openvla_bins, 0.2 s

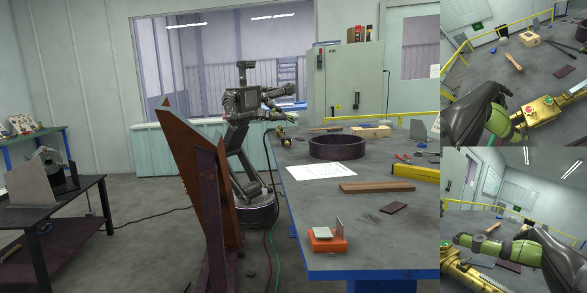R 465 -155 2126, 53 68 51, 83 -55 -13, 79, tips 115 6 67, 21 100 126, 4 100 125, -12 101 122, -29 98 105. L 464 -214 2383, 5 99 -12, -99 6 10, 56, tips 15 2 125, 15 -96 126, 6 -44 74, -10 -40 66, -21 -40 59. Base. Camera 1382, -9 -97 -22

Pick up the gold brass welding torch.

128 128 128 128 128 128 210 128 128 128 128 128 128 128 128 128 128 128 128 128 128 128 130 150 125 128 128 128 149 128 128 128 128 128 128 128 128 128 128 128 128 128 128 128 128 128 128
